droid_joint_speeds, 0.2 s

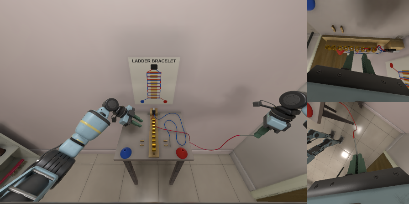R joints 74 75 -61 85 92 -93 -36, 420 -518 171, -10 16 -98, 69 -70 -18, 3. L joints 57 20 -35 76 77 -81 108, 541 83 109, 0 -70 -71, 98 -13 12, 25. Torso joints 489. Base. Head 0 40. Camera 136 0 621, 77 0 -64, 0 -100 0

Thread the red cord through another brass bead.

[0.02, -0.27, -0.07, 0.41, 0.18, 0.01, 1.00, 1.00, 0.02, 0.00, 0.00, 0.01, 0.00, -0.01, 0.01, 0.77, -0.003, 0.000, 0.000, 0.00, 0.00, 0.00]
